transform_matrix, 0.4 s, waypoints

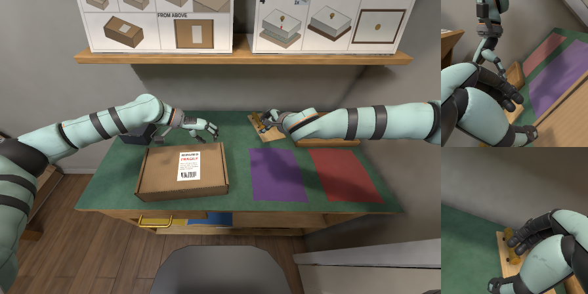R 567 -159 143, 26 37 -89, 95 -25 18, 41, tips 13 13 104, 18 66 105, 3 66 105. L 496 41 144, 2 -39 -92, -3 92 -39, 29, tips 12 -19 104, 18 -60 105, 3 -60 105. Base. Head 0 43. Camera 154 0 537, 62 0 -79, 0 -100 0
right matrix: 0.159 0.951 0.264 0.567 0.894 -0.253 0.371 -0.159 0.420 0.177 -0.890 0.143; gripper: 0.041; thumb: 0.013 0.013 0.104; index: 0.018 0.066 0.105; middle: 0.003 0.066 0.105
left matrix: -0.999 -0.033 0.016 0.496 -0.037 0.920 -0.391 0.041 -0.002 -0.392 -0.920 0.144; gripper: 0.029; thumb: 0.012 -0.019 0.104; index: 0.018 -0.060 0.105; middle: 0.003 -0.060 0.105
base: 0.000 0.000 0.000
head: -0.002 0.751

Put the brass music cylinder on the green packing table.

right matrix: 0.506 0.735 0.452 0.627 0.668 -0.665 0.334 -0.186 0.546 0.133 -0.827 0.123
left matrix: -0.999 -0.033 0.017 0.496 -0.037 0.920 -0.391 0.040 -0.002 -0.391 -0.920 0.144; thumb: 0.013 -0.019 0.104; index: 0.018 -0.059 0.105
head: -0.003 0.751
